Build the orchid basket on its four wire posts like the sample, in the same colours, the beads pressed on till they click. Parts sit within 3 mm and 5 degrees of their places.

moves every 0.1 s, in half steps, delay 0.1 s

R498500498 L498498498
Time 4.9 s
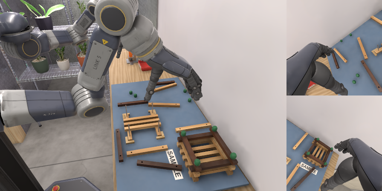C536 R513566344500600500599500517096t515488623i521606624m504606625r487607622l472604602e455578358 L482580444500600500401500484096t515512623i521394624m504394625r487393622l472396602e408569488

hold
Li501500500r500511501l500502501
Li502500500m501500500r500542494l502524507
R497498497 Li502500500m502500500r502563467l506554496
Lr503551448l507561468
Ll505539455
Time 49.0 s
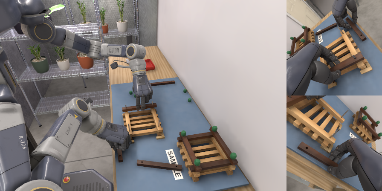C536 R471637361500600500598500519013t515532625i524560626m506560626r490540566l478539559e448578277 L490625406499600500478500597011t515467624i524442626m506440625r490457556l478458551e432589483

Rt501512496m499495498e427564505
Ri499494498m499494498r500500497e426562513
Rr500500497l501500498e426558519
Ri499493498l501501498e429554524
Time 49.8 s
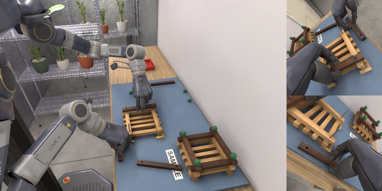C536 R471637361500600500598500519011t515534624i524560625m506560625r491540559l479540554e421600281 L490626406500600500478500598012t515468625i525441626m506440625r490457556l478458551e432589482

R498494500 Lt500503500i500496500m500496500
R498482500500498500500 Lt500507500i500490500m500493500r500501502l500501501
R498472502500492500500r499501499l500501499 L498494500t500505500i499493499m500495500r500502503l500502504
R498468502500482500500 L498486500t500502500r500502507l501502506
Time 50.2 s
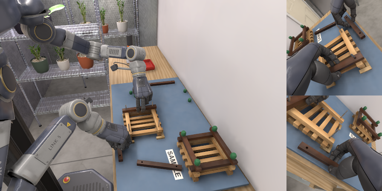C536 R471636361499600500598501520011t515534624i524560625m506560625r491541558l479541552e421600281 L490627406499600500478500598021t515472625i525436626m506435625r490457556l478458551e431590482

R500466500500472500500 L499478504r500500504l500501504e509484506
R503466503500468500500r500501499 L505474515r500501503l500500502
R505466505500466500500 L515476536501502496500r500500502l500500502
R507466508500466498500 L524484560501502494500
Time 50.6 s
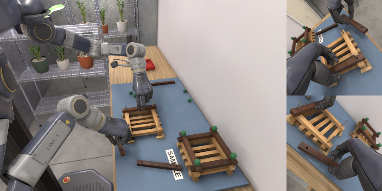C536 R471629361499600500593501538011t515534624i524560625m506560625r490542557l478542551e424595277 L491623408499600500478500598027t515474625i524432625m506432625r490459562l478460556e432587484

R510466508500466498500 L534490581502502492500r500500502
R514468509500466500500 L536496590502502492500r500500502l501500501
R516472510500466500500 L537500594502502492500e489484520
R518474512502466500500 L539500594502502492500r500501501e494482517
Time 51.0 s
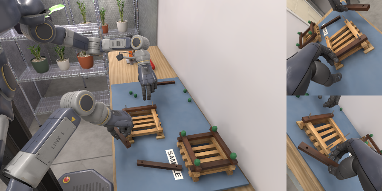C536 R474621362500600499580500561011t515534624i524560625m506560625r490542556l478542551e431587273 L498621424505600501480500598027t515474625i524432625m506432625r490459565l478460558e429585488

R521476515502466500500 L539500592502504492500r500501501l500501501e497484512
R523480515500466500500 L537502592502504492500e502484509
R523484515500466500500 L537504592502502492500e507482506
R525486516500466500500 L537506592502502492500e512482503
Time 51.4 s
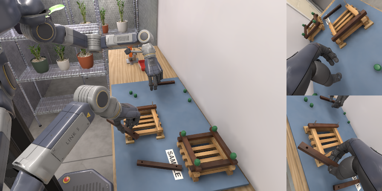C536 R479616366500600500561500579011t515534624i524560625m506560625r490542556l478542551e439579272 L507621444511599502482500598027t515474625i524432625m506432625r490460566l479461559e428582491

R527488516500466500500 L538508590502502490500e516480501
R527490516502466500500 L538512590502502490500
R527490518502466500500 L535514583502502492500
R527494518500466498500 L528520569501502494500
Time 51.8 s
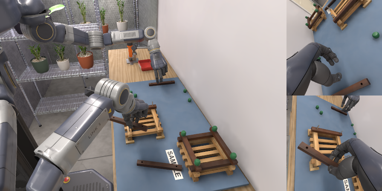C536 R486614369499600500538501592011t515534624i524560625m506560625r490542556l478542551e447573274 L516623465517599502483501599027t515474625i524432625m506432625r490460566l478461559e431578491

R527496516500466498500 L520524551503502495500
R529496517500466500500 L510524529
R527498516500466500500 L504518511
R527498516500466500500 L500508502500500498500
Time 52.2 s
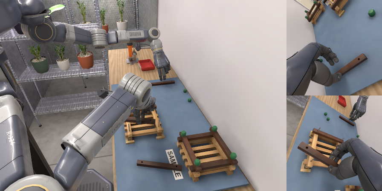C536 R492613373500600500513500599011t515534624i524560625m506560625r490542556l478542551e456572280 L522629477520598503485500599027t515474625i524432625m506432625r490460566l478461559e436575488

R527498516500468500500
R523498515500472498500 L496498499
R516502512500480498500
R509510504500488500500
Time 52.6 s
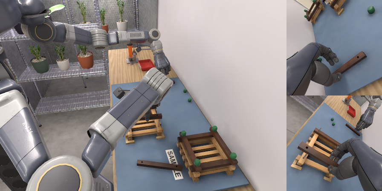C536 R498613377500600500489500599011t515534624i524560625m506560625r490542556l478542551e463572287 L522630477521598503485500599027t515474625i524432625m506432625r490460566l478461559e436576488

R502512500500494500500e507500508
hold
hold
hold
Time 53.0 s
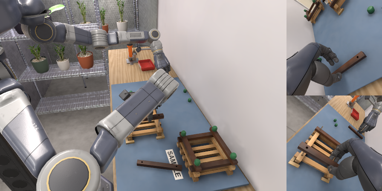C536 R500615378500600500483500599011t515534624i524560625m506560625r490542556l478542551e465572289 L522630477521598503485500599027t515474625i524432625m506432625r490460566l478461559e436576488

hold
R498504500502500500500 L498510498
R500506500 L498522498
R500506498502500500500 L497526497
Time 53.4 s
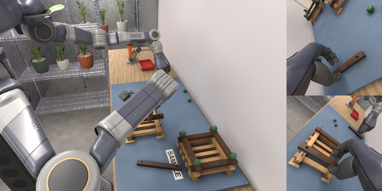C536 R500615378500600500483499599011t515534624i524560625m506560625r490542556l478542551e465572289 L522632477521598503485500599027t515474625i524432625m506432625r490460566l478461559e436576488

R498504500 L497524497
R496506499 L498516498
R496508499 L498508498
R498510500
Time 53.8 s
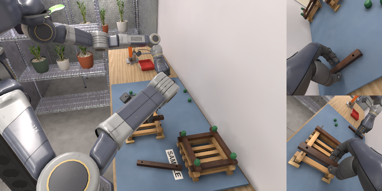C536 R500617378499600501483499599011t515534624i524560625m506560625r490542556l478542551e464573289 L522636477521598503485500599027t515474625i524432625m506432625r490460566l478461559e437578486

R498510500
hold
hold
hold
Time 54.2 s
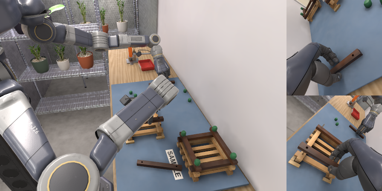C536 R500619378499600501483499599011t515534624i524560625m506560625r490542556l478542551e464574289 L522637477521598503485500599027t515474625i524432625m506432625r490460566l478461559e437578486

hold
hold
L496498499
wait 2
R498508498 L497500497t500493500i500505500m500505500
R498518498 L497502497
R498528500 L496502499i500505500m500505500
